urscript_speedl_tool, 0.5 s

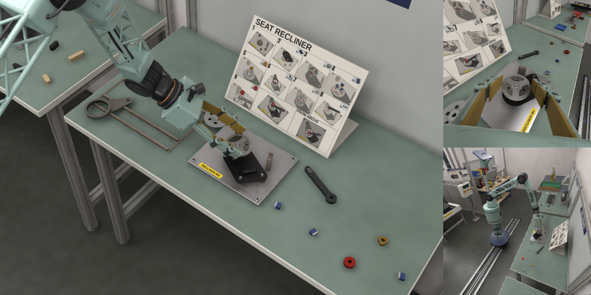R 47 1255 1081, 75 66 -10, -13 0 -99, 86. Base. Camera 2242, 0 77 64, 100 0 0

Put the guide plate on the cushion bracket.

speedl(in_tool([-0.007, 0.000, 0.007, 0.00, 0.00, 0.00]), a=5)
rq_move(148)
set_base([0.000, 0.000, 0.000])
